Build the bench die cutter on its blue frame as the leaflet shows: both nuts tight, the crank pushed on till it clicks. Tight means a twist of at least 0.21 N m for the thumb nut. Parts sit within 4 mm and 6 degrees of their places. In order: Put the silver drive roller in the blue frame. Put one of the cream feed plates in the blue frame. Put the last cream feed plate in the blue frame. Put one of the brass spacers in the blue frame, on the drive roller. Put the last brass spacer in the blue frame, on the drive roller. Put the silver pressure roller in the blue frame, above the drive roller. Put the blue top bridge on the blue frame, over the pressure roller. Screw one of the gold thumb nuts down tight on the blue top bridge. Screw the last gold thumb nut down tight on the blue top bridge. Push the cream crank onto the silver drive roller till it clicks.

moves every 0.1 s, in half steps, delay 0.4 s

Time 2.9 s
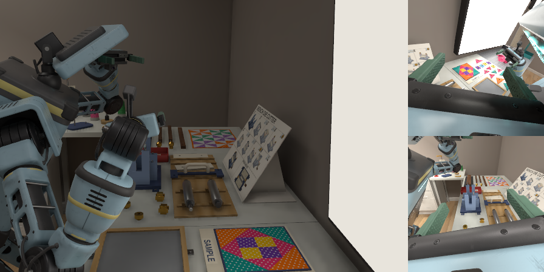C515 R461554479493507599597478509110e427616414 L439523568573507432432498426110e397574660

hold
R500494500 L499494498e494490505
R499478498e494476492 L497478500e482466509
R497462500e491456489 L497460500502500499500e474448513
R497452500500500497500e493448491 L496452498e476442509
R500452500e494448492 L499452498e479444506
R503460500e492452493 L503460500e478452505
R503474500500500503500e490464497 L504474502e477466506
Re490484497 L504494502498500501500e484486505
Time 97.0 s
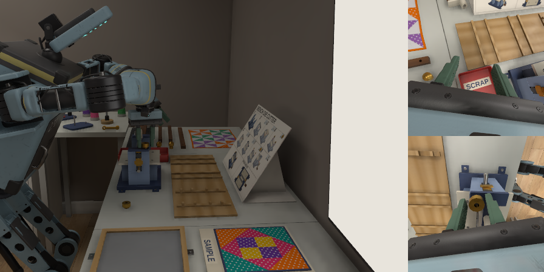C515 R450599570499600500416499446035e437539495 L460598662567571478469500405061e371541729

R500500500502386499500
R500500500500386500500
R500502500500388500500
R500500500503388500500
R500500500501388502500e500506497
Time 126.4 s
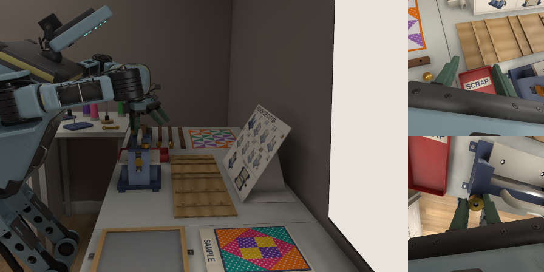C515 R433599614499600500528500404027e442538537 L459598662567571478469500405061e371541729

R503498500499614498500
R503498500499606498500
R503498500499564498500
R503498500499522498500
hold
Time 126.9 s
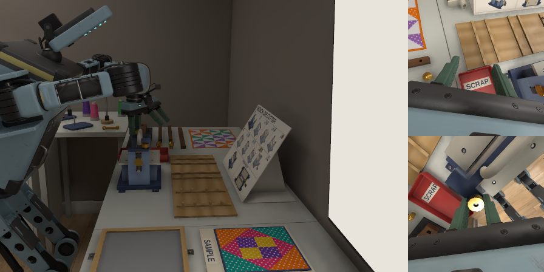C515 R433599614498600500437499423027e441533538 L460598662567571478469500405061e371541729

R503498500500500500500
R503498500500498500510
R503498500500496500508
R500500500500488500500
R497500500500452500500
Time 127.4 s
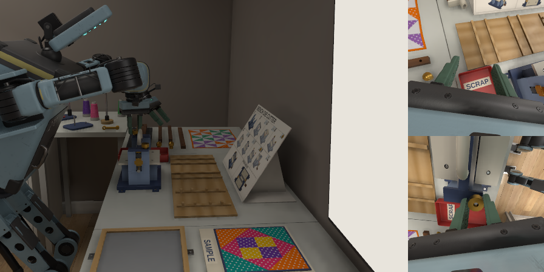C515 R433599614499600500411499454027e440532538 L459598662567571478469500405061e372541729

R497500500500412500500
R500500500500394500500
R500500500500388500500
R500500500500388500500
R500500500500388500500
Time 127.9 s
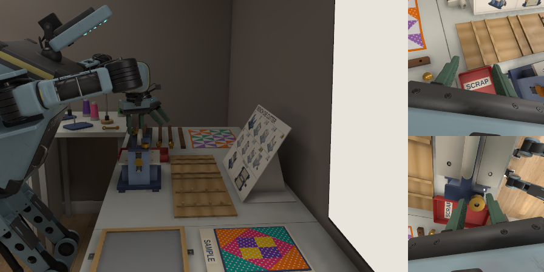C515 R433599614499600500426499432035e441534538 L460598662567571478469500405061e372541729

R500500500500388500500e503512500
R500500500500386500500
R500500500500386500500
R500498500501388502500
R500502500501388502500e502510499
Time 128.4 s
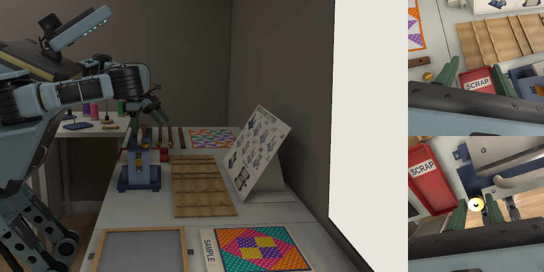C515 R433599614499600500534500406035e442538537 L460598662567571478469500405061e371541729

R500502500500386500500
R500500500500386500500
R500500500500388500500
R500500500501388502500
R500500500501388502500e500504500
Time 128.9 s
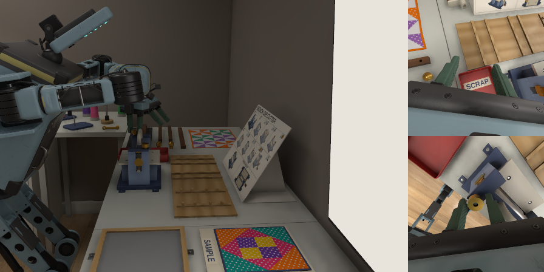C515 R433599614499600500597501474035e443542537 L460598662567571478469500405061e371542729

R500500500500388500500
R500500500500388500500
R500502500501388502500
R501500502501388502500
R500500500500386500500
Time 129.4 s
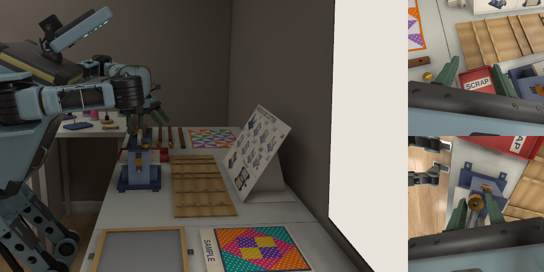C515 R433599614499600500568501573035e443544537 L460598662567571478469500405061e371541729

R500500500500388500500
R500500500500388500500
R500500500500386500500
R500500500501388502500
R500500500501394502500e500500497
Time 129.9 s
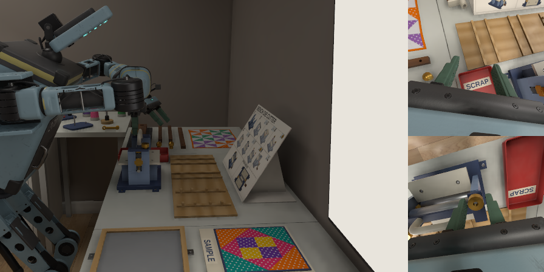C515 R433599614499600499468500595035e443547538 L460598662567571478469500405061e371541729

R500500500500430500500
R500500500500472500485
R500500500500496500500
R502500499500514500500
R502500499500554500500
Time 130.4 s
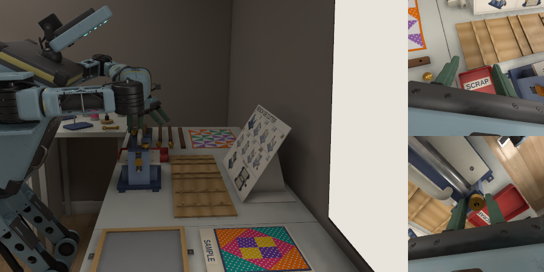C515 R433599614499600500403499524035e443548538 L460598662567571478469500405061e371541729

R502500499499592498500
R502500499499608498490
R502500499499612498500
R502500499499612498500
R502500499499612498500
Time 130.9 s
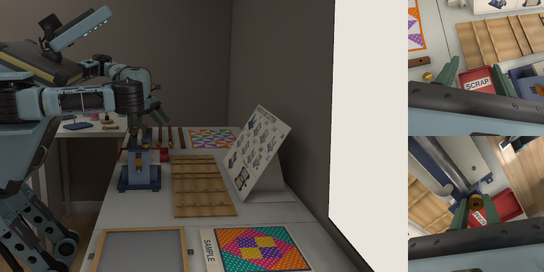C515 R433599614498600500410499544027e443548538 L459598662567571478469500405061e371541729

R502500499499614498500e498484501
R502500499497614500500
R502498499497614500500
R500498500497612500500
R500498500497612500500
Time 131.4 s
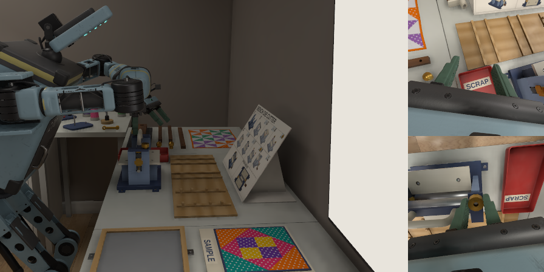C515 R433599614499600500495500600026e443546537 L459598662567571478469500405061e371541729

R501498502497612500500
R501498502500612500500
R503498500500614500500e499484498
R503498500500614500500
R503498500500612500500
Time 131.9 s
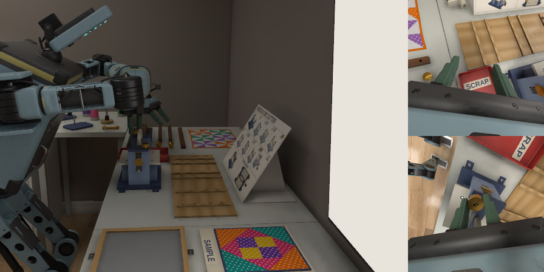C515 R433599614499600500586501552026e443544537 L460598662567571478469500405061e371541729

R503498500500612500500
R503498500500614500500
R503498500498614501500
R503498500498614501500e495478504
R503498500499612498500
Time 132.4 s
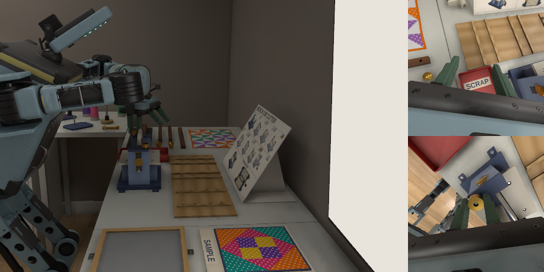C515 R433599614499600500586501449026e442541537 L459598662567571478469500405061e371541729

R503498500499612498500
R503498500499614498500
R503498500499614498500
R503498500497612500500
R503498500497604500500
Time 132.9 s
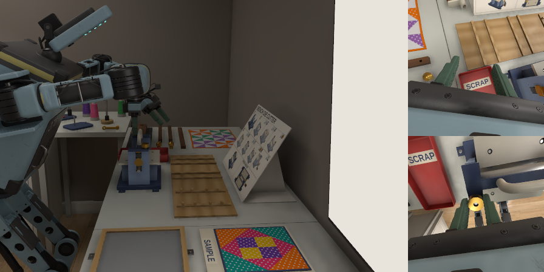C515 R432599614499600500486500401026e442537537 L459598662567571478469500405061e371541729

R503498500497566500500
hold
R503498500500504500500
hold
hold
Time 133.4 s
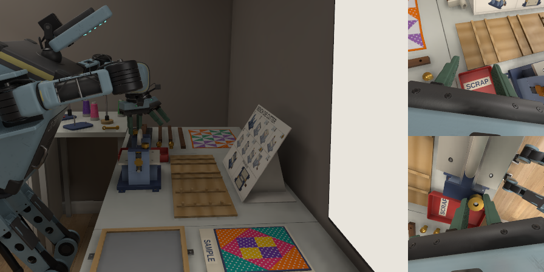C515 R433599614499600500414499449026e441533538 L459598662567571478469500405061e371541729

R500500500500500500500
hold
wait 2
R502498499500496500510
R503498500500488500508
R503498500500450500500
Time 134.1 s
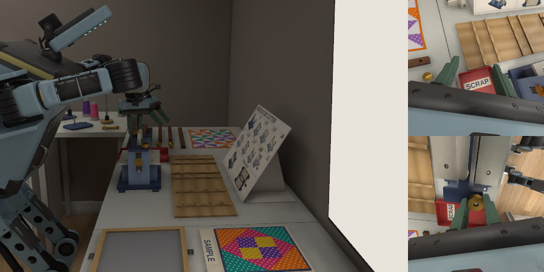C515 R433599614499600500412499453026e441533538 L460598662567571478469500405061e371541729

R500500500500412500500
R500500500500394500500
R499500498500388500500
R500500500500386500500
R500500500500388500500
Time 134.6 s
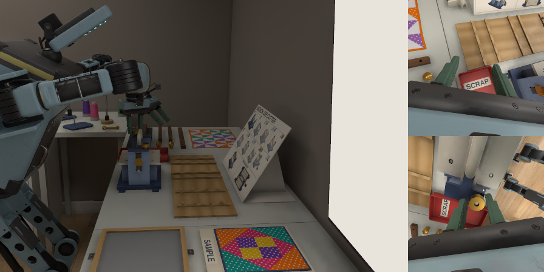C515 R433599614499600500442499418034e441534538 L460598662567571478469500405061e371541729

R498500501501388502500
R500500500501388502500
R500500500500388500500e501508502
R500500500500386500500
R500500500500386500500
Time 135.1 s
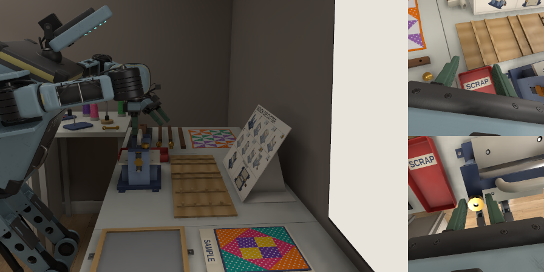C515 R433599614499600500535500406034e442540537 L460598662567571478469500405061e371541729

R500500500500388500500
R500500500500388500500
R500500500501388502500
R500500500501388502500e500502500
R500500500500386500500
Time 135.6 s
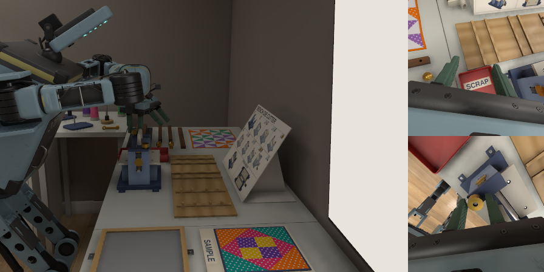C515 R433599614499600499600501496034e443543538 L460598662567571478469500405061e371541729

R500500500500386500500
R500502500501388502500
R500500500501388502500
R500500500500388500500
R500500500500388500500
